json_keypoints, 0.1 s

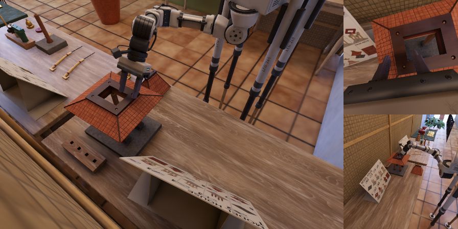R 818 -61 269, 54 13 -83, 24 -97 1, 50. Base. Camera 1051 418 776, -43 -45 -78, -73 69 0
{"arm": {"points": [753.3, -76.5, 369.2, 809.0, -26.9, 268.9, 826.2, -95.1, 269.3]}, "base": [0.0, 0.0, 0.000]}

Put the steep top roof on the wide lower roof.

{"arm": {"points": [714.2, -98.4, 373.9, 770.0, -50.2, 273.4, 786.4, -115.5, 273.8]}, "base": [-0.1, 0.0, 0.000]}
